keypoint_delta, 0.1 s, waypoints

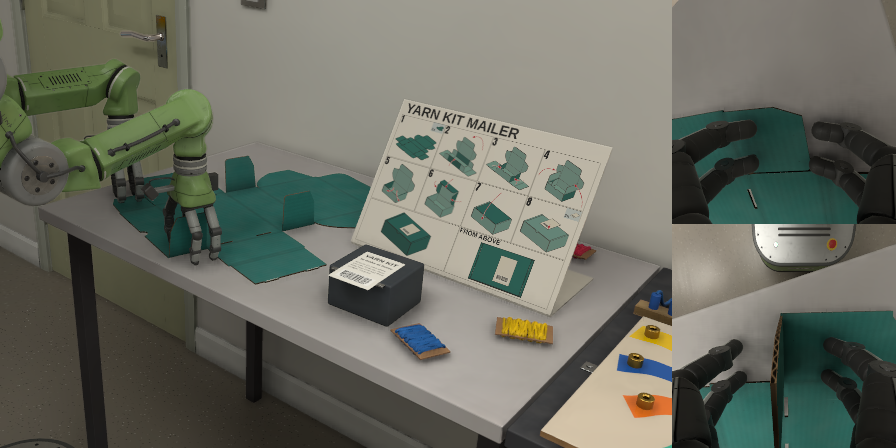R -239 626 1321, -1 100 3, -58 -3 81, 79, tips 18 -48 147, 18 47 146, -18 47 147, -18 -48 147. L -415 639 1556, 7 99 -16, -36 17 92, 47, tips 18 31 130, 18 -32 130, -18 -31 130, -18 32 130. Base. Camera 642, 2 40 92, 100 -5 0

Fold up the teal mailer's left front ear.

R499513501502498490498502498i500504502m500503501r500501500 L499501495509499499504500507t500499500i500500500m500500501r500499500 B500500500
